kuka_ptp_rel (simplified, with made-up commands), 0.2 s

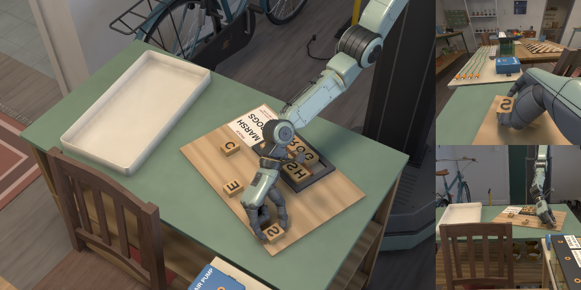R joints 21 39 39 37 -37 -1, 835 -147 837, 31 50 -81, 87 -50 2, 27, tips 19 25 149, 19 89 150, 8 52 83, -14 49 74. Torso joints 696. Camera 1613 183 2130, -57 -35 -75, -46 88 -6

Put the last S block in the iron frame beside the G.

PTP_REL {A1 0.09, A2 -2.38, A3 9.05, A4 -4.55, A5 -5.48, A6 5.88}
GRIP(11.6)
SET_middle({middle_x 0.0, middle_y 0.1, middle_z -2.4})
SET_ring({ring_x 0.0, ring_y 1.0, ring_z -2.8})
